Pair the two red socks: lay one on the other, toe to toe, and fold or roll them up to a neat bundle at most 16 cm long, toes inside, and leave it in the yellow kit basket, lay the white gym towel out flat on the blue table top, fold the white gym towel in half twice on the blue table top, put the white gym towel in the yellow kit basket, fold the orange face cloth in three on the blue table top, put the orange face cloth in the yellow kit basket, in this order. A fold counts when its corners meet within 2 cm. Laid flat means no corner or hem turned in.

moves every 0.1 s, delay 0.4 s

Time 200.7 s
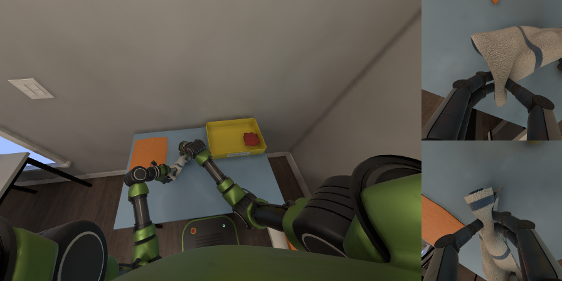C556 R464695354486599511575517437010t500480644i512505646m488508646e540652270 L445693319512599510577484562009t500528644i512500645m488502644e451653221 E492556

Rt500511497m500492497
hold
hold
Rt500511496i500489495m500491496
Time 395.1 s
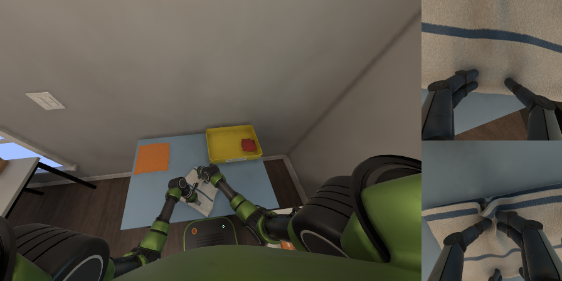C556 R491742334501600500577499437005t500492644i512514646m488514646e551655258 L472742298498600500586502449044t500531645i512469646m488469646e444654228 E492556

Lt500495500i500505500m500504500
Lt500495500i500505500m500505500
Lt500495500i500506500
Lt500494500m500499500
L500503499t500494500i500506500m500499500
Lt500494499i500506499
Lt500493499i500502499
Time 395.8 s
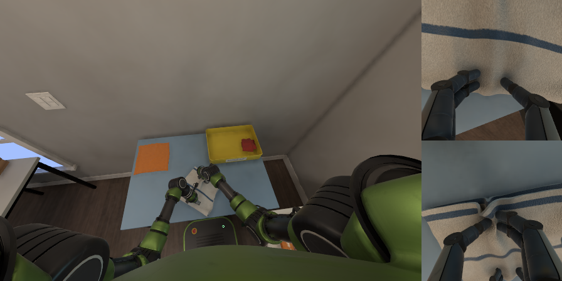C556 R491742334501600500577499437005t500492644i512514646m488514646e551655258 L472742298498600501586502449032t500522646i512473647m488473647e444654228 E492556

Lt500494498i500506499m500503500
Lt500491497i500509498m500507499
Lt500488495i500513497m500511498
hold
Lt500492496i500510497m500509498
Lt500494498i500508498m500507498
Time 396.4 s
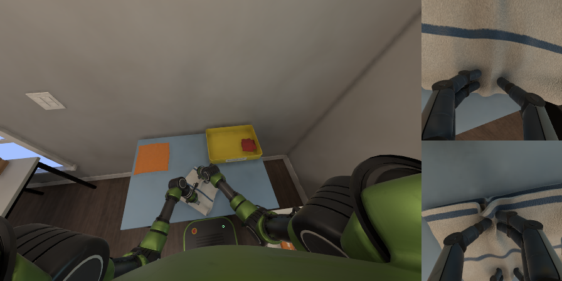C556 R491742334501600500577499437005t500492644i512514646m488514646e551655258 L472742299498600501586502449027t500517646i512474647m488472646e443654228 E492556

Lm500506499
hold
Li500506499m500505499
Lt500496499m500506499
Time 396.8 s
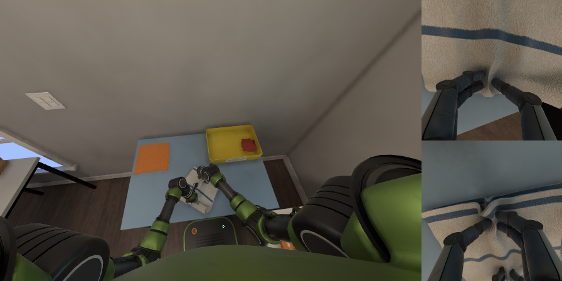C556 R491742334501600499577499437005t500492644i512514646m488515646e551655258 L472743299498600501586502449009t500507641i512483645m488480645e444654228 E492556

hold
Li500506499
Lt500495499m500506499
Lt500495498
Li500507498
L500501498t500494498m500507498
hold
hold
L500500498i500507498
Lm500508498
hold
Li500508498
Lt500494497
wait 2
